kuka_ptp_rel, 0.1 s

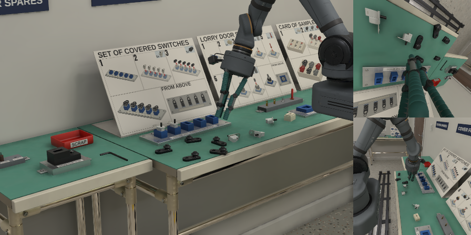R joints -90 80 27 123 37 37 79, 376 325 79, 4 39 -92, -88 45 15, 16. Torso joints 717. Base. Camera -892 1603 601, 73 -63 -28, -66 -75 -2

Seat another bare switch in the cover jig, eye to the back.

PTP_REL {A1 0.36, A2 -3.68, A3 -1.53, A4 1.10, A5 -8.76, A6 -1.33, A7 11.27}
